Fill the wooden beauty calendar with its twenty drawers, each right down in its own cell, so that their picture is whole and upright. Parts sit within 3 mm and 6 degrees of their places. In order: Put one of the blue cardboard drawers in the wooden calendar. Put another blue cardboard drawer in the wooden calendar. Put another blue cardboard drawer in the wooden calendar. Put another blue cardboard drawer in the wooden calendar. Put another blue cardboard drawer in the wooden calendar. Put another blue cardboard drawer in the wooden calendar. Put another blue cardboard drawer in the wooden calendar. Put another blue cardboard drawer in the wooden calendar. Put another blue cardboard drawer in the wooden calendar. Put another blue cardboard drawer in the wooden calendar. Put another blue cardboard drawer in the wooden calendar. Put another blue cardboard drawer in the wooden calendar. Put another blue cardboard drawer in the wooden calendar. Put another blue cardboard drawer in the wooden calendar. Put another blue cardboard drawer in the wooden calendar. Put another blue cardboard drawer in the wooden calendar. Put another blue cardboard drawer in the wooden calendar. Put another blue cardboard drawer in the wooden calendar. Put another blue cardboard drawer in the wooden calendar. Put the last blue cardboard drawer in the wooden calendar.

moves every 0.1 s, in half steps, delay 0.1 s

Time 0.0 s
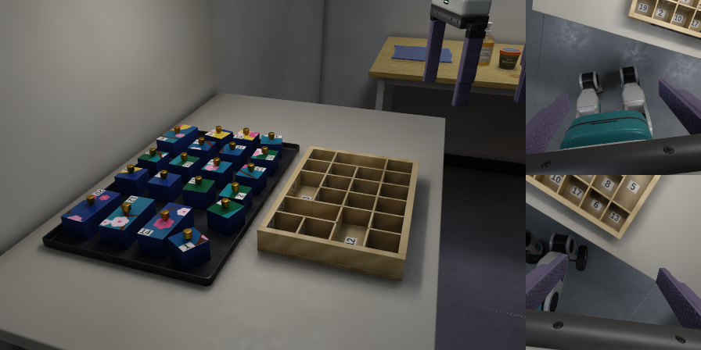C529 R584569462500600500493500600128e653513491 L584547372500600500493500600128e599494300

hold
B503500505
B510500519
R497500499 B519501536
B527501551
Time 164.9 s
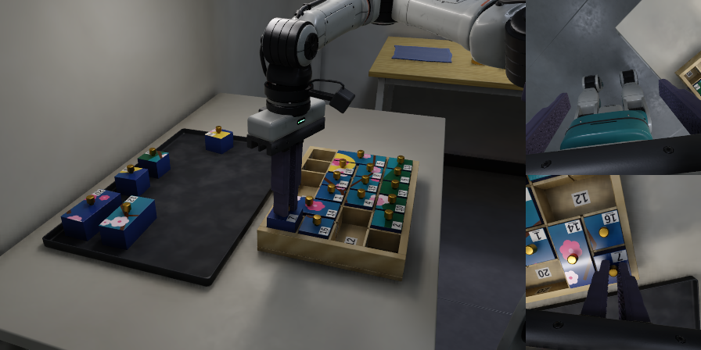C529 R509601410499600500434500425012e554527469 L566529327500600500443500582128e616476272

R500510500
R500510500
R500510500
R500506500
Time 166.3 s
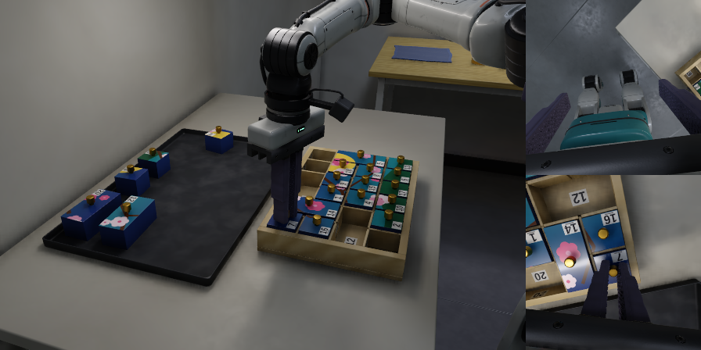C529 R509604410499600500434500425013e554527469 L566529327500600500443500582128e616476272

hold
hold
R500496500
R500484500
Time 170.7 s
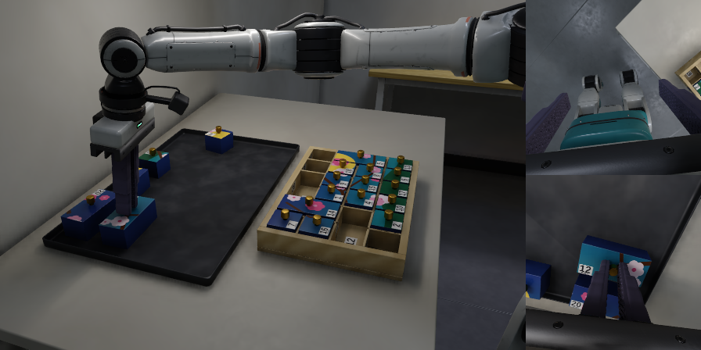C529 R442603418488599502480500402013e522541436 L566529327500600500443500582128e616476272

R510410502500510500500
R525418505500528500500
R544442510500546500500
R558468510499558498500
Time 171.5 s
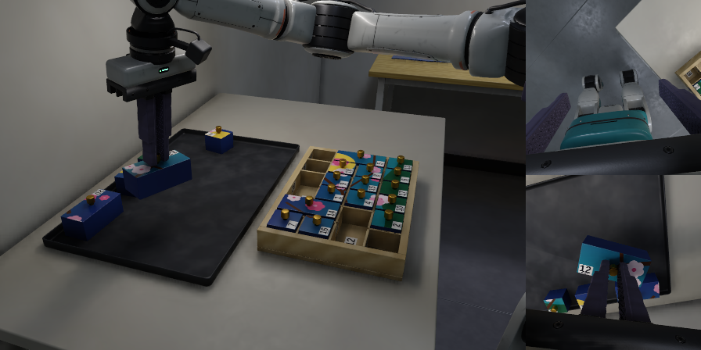C529 R460583421491599509426500433013e531536450 L566529327500600500443500582128e616476272

R574502503499568498500
R578500502498568496500
R579500499498568496500
R578502497499568498500
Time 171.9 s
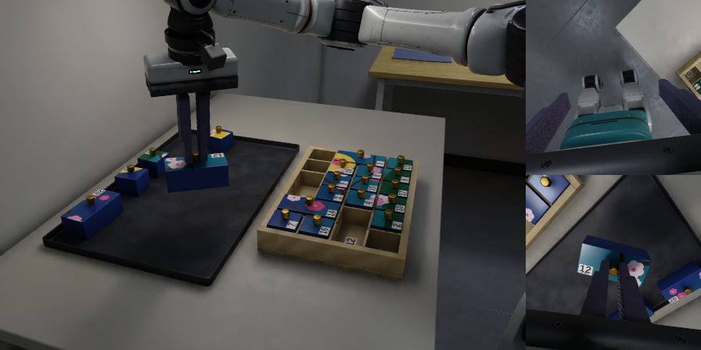C529 R476583422497599512402499478013e538534458 L566529327500600500443500582128e616476272

R576502494499568498500
R577500491499568498500
R578500488498568496500
R578502485498568496500
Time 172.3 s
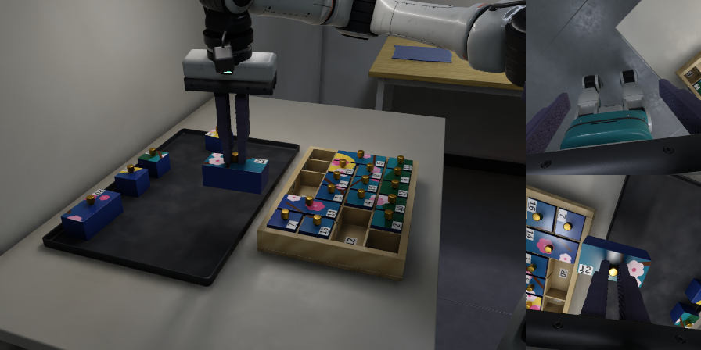C529 R493583420502599512404499528013e545530464 L566529327500600500443500582128e616476272

R576502485499568498500
R575500483499568498500e528490519
R574500481498568496500e530494518
R570500478499568498500
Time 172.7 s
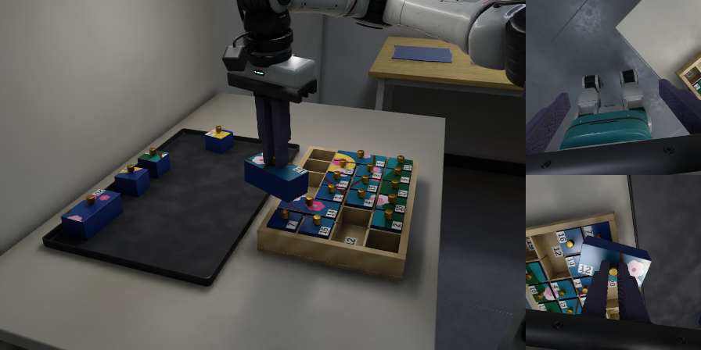C529 R509583417508599509430499572013e552528469 L566529327500600500443500582128e616476272

R567500478499568498500
R566500476499568498500
R564500475499568498500
R561500474499568498500
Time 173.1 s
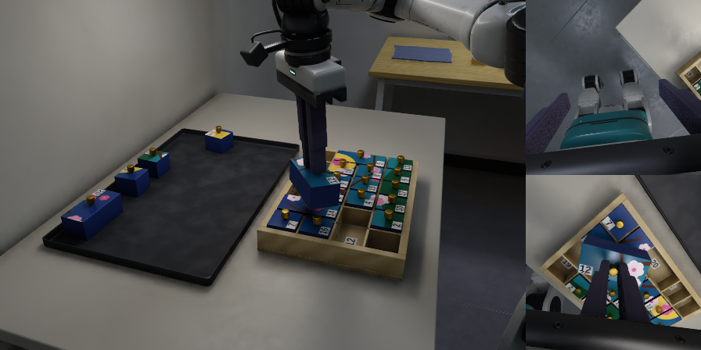C529 R524583412511599504474499597013e559525472 L566529327500600500443500582128e616476272

R555504475499564498500e530492514
R544520481499552498500e526496511
R531536486499538498500
R516542492500522500500
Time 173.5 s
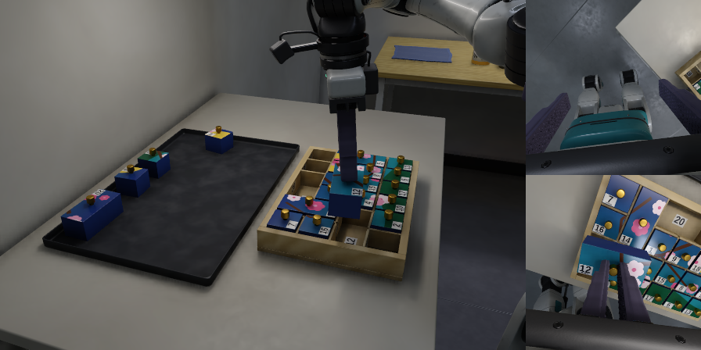C529 R535586408512599498517500599013e565523474 L566529327500600500443500582128e616476272

R505538497
R500524500
hold
hold
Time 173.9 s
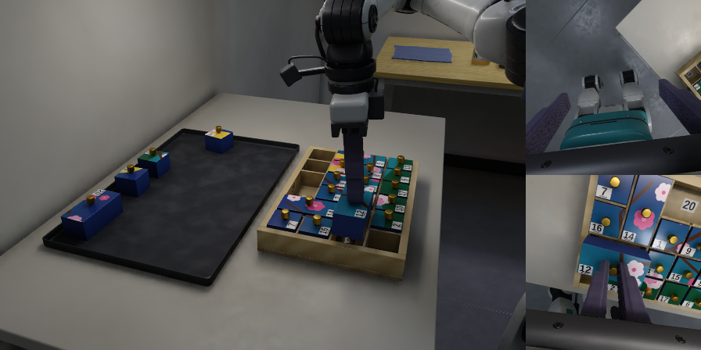C529 R536593407512599497523500597013e565522474 L566529327500600500443500582128e616476272

hold
R500500500
R501506502
R501510502
R501512502498498501500
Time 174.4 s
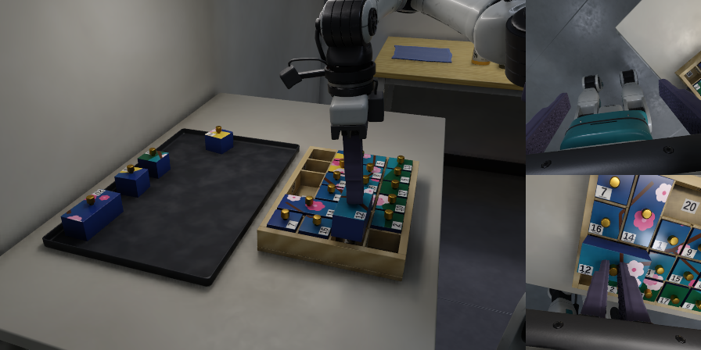C529 R536594407512599497523500597013e565522474 L566529327500600500443500582128e616476272

R500512500
R500510500
R500510500
R500510500
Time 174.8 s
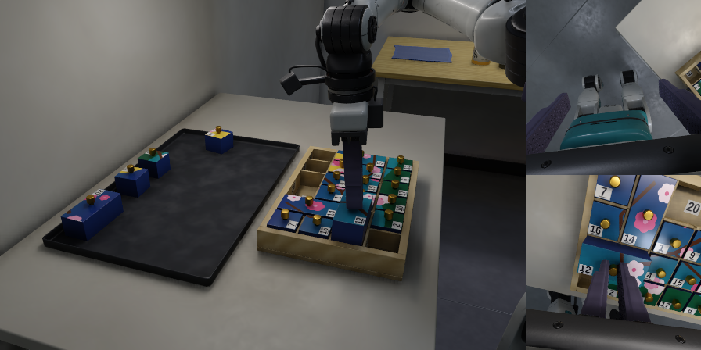C529 R536597407511599497522501598013e566522474 L566529327500600500443500582128e616476272

R500510500
R500510500
R500512500
R500512500
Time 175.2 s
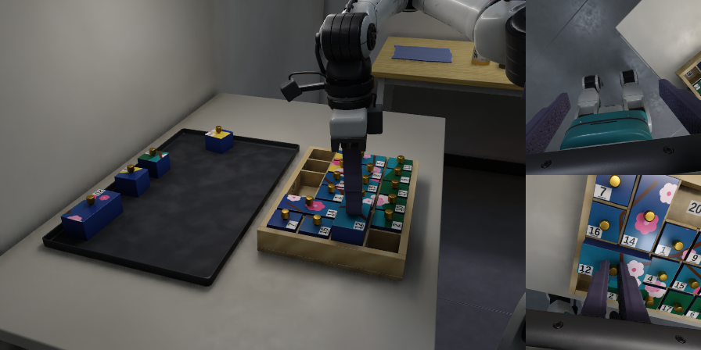C529 R536599407511599497522501598013e565522474 L566529327500600500443500582128e616476272

R500510500
R500510500
R500510500
R500510500
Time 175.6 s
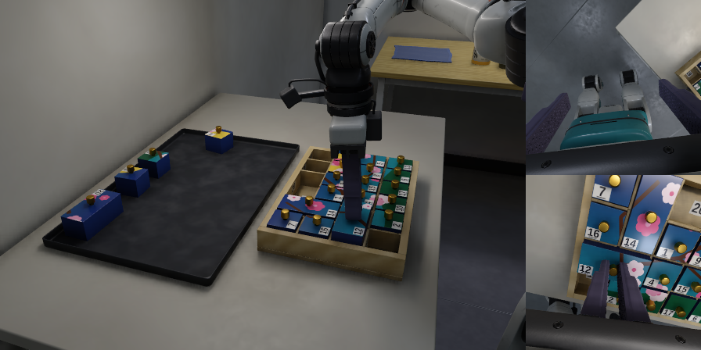C529 R536601407511599497522501598013e565521474 L566529327500600500443500582128e616476272

R500510500
R500512500
R500508500
hold
